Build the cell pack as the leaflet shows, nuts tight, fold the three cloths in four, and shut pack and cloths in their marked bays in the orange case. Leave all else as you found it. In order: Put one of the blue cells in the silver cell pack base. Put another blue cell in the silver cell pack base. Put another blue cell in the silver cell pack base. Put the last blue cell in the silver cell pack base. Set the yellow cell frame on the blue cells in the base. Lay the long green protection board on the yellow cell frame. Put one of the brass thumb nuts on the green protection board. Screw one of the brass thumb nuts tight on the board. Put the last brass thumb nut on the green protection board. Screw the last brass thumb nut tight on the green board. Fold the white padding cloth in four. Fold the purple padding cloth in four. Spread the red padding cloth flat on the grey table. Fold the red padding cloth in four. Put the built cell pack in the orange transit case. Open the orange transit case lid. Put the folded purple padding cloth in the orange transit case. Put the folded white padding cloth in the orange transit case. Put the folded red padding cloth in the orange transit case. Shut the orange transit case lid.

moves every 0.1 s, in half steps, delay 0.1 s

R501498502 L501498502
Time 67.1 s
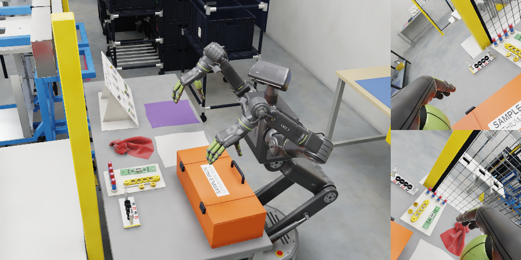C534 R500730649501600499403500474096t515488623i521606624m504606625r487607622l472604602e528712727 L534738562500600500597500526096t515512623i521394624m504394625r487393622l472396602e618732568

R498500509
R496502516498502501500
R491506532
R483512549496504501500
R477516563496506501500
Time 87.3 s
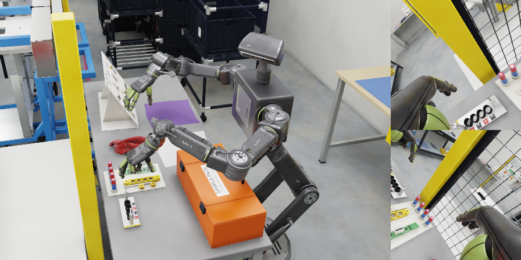C534 R445750666488599488430483431096t515488623i521606624m504606625r487607622l472604602e488743754 L451769575501600500597499525096t515509624i523398625m506396626r491460566l479461559e543738548

L475510522t500494501m500501500
L475512520499500502500t500479503i500508502m500507501r499500498l500500498
L475512520t500496500i501502500m500505500r499500500l500500501
L475510522t500501499r500500501
L477510522t500507498i500503498m500503499
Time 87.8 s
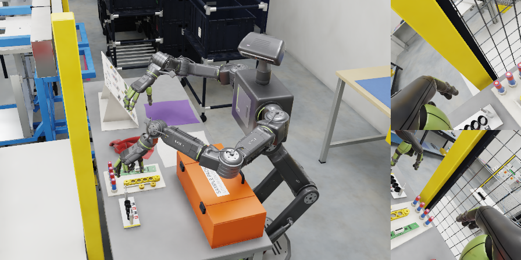C534 R445750666488599488430483431096t515488623i521606624m504606625r487607622l472604602e488743754 L444772580500600500597500525077t515496626i524404627m506404626r490460565l478461559e537740553

L477512522t500501499i500501499m500504500
L475512520t500498499i500507499m500505500
L475512520t500497500i500504500m500505500
L475512522t500496500i500504500m501505500
L475512522t500495500i500505500m501505500
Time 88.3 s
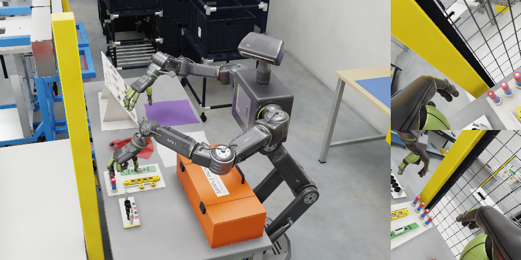C534 R445750666488599488430483431096t515488623i521606624m504606625r487607622l472604602e488743754 L436776586500600500597500525073t515498624i524409625m506410625r490460566l478461560e530741559

L475510520m500505500
L477510520t500496500i500504500m500505500
L477512522t500495500i500505500m500505500
L477512522i500505500m500504500
L475514520t500496500i500505500m500505500
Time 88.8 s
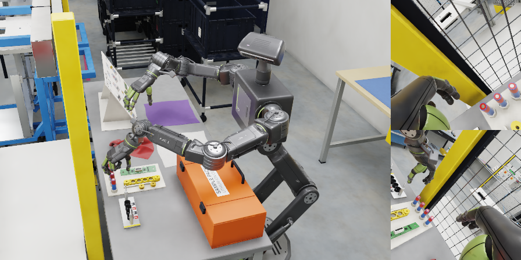C534 R445750666488599488430483431096t515488623i521606624m504606625r487607622l472604602e488743754 L429780592500600500597500525059t515491624i524416625m506417625r490460566l478461560e524742567

L476520518t500496500i500505500m500504500
L482530516t500496500i500505500m500504500
L487536512t500496500
L492538509t500496500m500502500e493510517
L495530506t500492499i500504499m500504499r500500499l501500499e495506512
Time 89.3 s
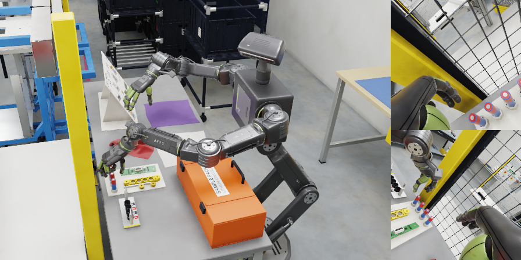C534 R445750667488599488430483431096t515488623i521606624m504606625r487607622l472604602e488743754 L423788596500600500597500525047t515486624i524423625m506423625r490460566l478461560e519745575

L498518501t501482497i499510498m500509497r500500497l501500497e497510509
L502508499t500496500i500502500m500502500r500500499l500500499
Lt500505501i500496501m500497501r500500501l500500501
hold
L504498499i500497500
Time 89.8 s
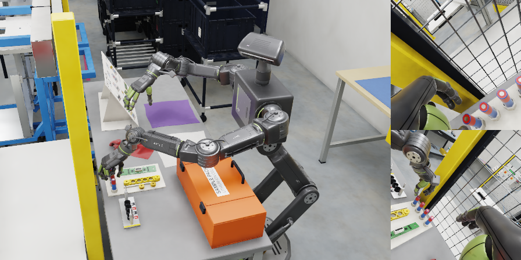C534 R445750666488599488430483431096t515488623i521606624m504606625r487607622l472604602e488743754 L422792597500600500597500525039t515479624i523425625m506426625r490460566l479461559e519747576

hold
L504502499
L504506499
L504508499
L502508499
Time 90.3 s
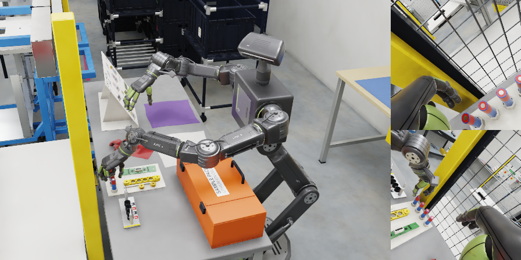C534 R445750666488599488430483431096t515488623i521606624m504606625r487607622l472604602e488743754 L422793597500600500597500525043t515482624i523424625m506424625r490460566l479461560e519747576

L502508499
L504508501
L504508501
L504508499
L504510499
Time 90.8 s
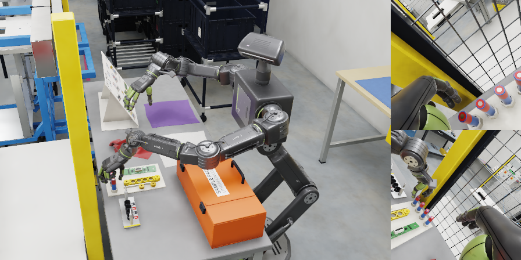C534 R445750666488599488430483431096t515488623i521606624m504606625r487607622l472604602e488743754 L422796597500600500597500525043t515482624i523424625m506424625r490460566l479461560e519749576

L504510499
L502510499
L502508501
L504508501
L504508499
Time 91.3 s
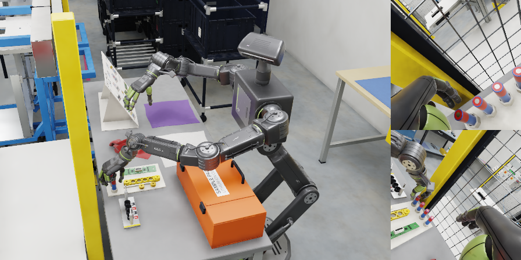C534 R445750666488599488430483431096t515488623i521606624m504606625r487607622l472604602e488743754 L422799597500600500597500525043t515482624i523424625m506424625r490460566l479461560e519750577

L504508499
L502508501
L502510501
L504508499
L504506499
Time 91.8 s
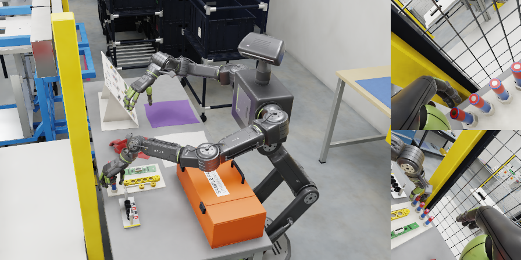C534 R445750666488599488430483431096t515488623i521606624m504606625r487607622l472604602e488743754 L422803597500600500597500525043t515482624i523424625m506424625r490460566l479461560e519752577

hold
hold
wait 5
L504498499t500494500i500504500m500505500
hold
Lt500494500i500504500m500505500
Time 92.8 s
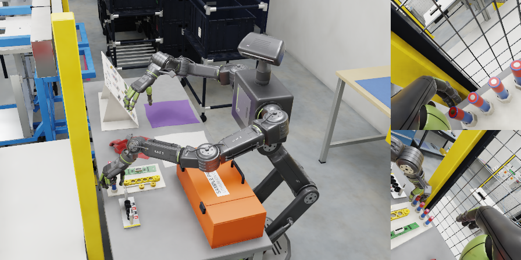C534 R445750666488599488430483431096t515488623i521606624m504606625r487607622l472604602e488743754 L422803597500600500597500525041t515482625i523425625m506425625r490460566l479461560e519752577

Lt500495500i500504500m500505500
Lt500496500i500504500m500505500
Lt500496500i500504500m500505500
Lt500496500i500504500m500505500
Lt500495500i500504500m500505500
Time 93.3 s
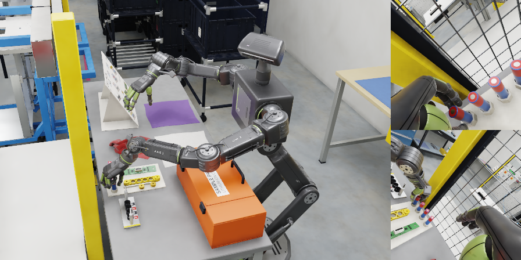C534 R445750666488599488430483431096t515488623i521606624m504606625r487607622l472604602e488743754 L422803596500600500597500525026t515473625i523432625m506434625r490460566l479461560e520752577

Lt500495500i500504500m500505500
Lt499496500i500504500m500505500
Lt499495500i500504500m500505500
Lt500495500i500504500m500505500
Lt500500499i500499500m500505500
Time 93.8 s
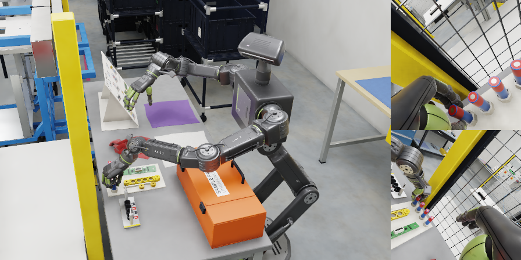C534 R445750666488599488430483431096t515488623i521606624m504606625r487607622l472604602e488743754 L422803596500600500597500525013t515467625i523437625m506441625r490460566l479461560e520752577

Li500499500m500505500
Lt501497499i500501499m500501499
Lt501490498i500505499m500502498r500500499l500500499
Lt502484496i499508498m499504497r500500497l500500497
Lt502482494i498510497m499506497l501500497
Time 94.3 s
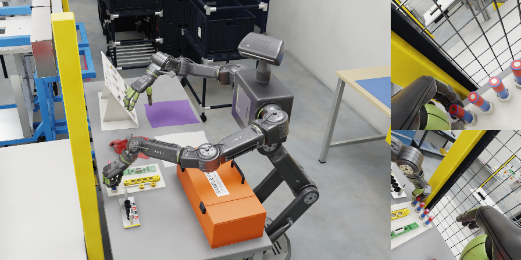C534 R445750666488599488430483431096t515488623i521606624m504606625r487607622l472604602e488743754 L422803596500600500597500525008t515465624i524437625m506446625r490460566l479461560e520752577

Li498511497r500500497
Lt503487495i498512496r500500497l501499498
Lt504490497i498511497m500501500l500500498
Lt503495499i498509497m501498501r500500497l500500498
Lt503497500i498508498r500500497l500500498
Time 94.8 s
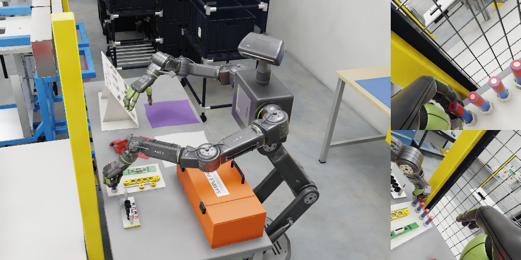C534 R445750667488599488430483431096t515488623i521606624m504606625r487607622l472604602e488743754 L422803596500600500597500525003t513461623i524436626m505451622r491460561l479460555e520752577

Lt503496499i499508498m500497501l500499498
Lt503493498m500499500r499499498l500499498
Lt501496499i500503499r500500499l500500499
Lt500499500i500499500m500501500r500500501l500501501
Lt500502500i499497500m500499500
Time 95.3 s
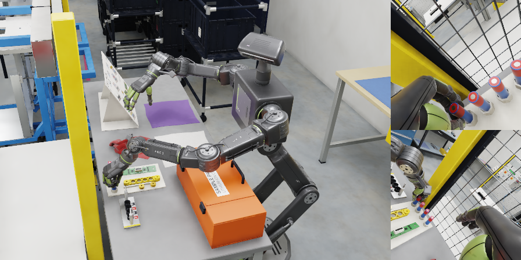C534 R445750666488599488430483431096t515488623i521606624m504606625r487607622l472604602e488743754 L422803596500600500597500525006t514464624i524437626m506449623r490460558l479460553e520752577

Lt500504500i499496500m500496500
Lt500511500i500490500m501485501r500500502l500500502
Lt501516500i500486500m500479502r500499503l500500503
Li500493500m500482502r500500504l500500503
Lr500500504l500500503
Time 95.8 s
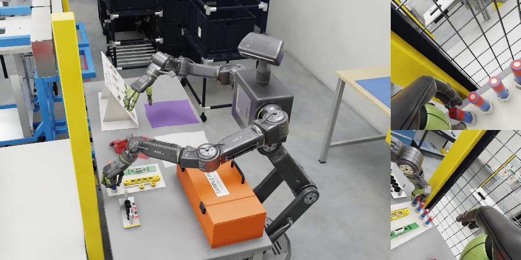C534 R445750666488599488430483431096t515488623i521606624m504606625r487607622l472604602e488743754 L422803596500600500597500525028t514474625i524426626m507436624r491460561l478461555e520753577

Lm500496500r500500502
Lr500500502l500500502
Ll501500501
Ll501500501
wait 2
L502492499t500501500m500499500
L502484499t500502500i500498499m500497500
